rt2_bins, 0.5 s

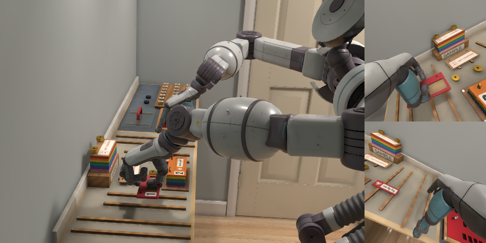R 693 -115 50, -1 14 -99, 100 0 -1, 84, tips 21 -14 152, 21 128 153, 8 55 93. L 758 359 60, 0 -13 -99, -100 -1 0, 6, tips 24 -38 133, 27 -75 135, 9 -54 81. Base. Camera 616 1489 681, 3 -94 -35, -100 -5 4

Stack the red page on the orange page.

0 128 128 128 128 128 128 75 128 128 128 128 128 128 128 128 128 95 39 140 128 128 128 255 128 128 128 128 128 128 128 127 127 128 128 128
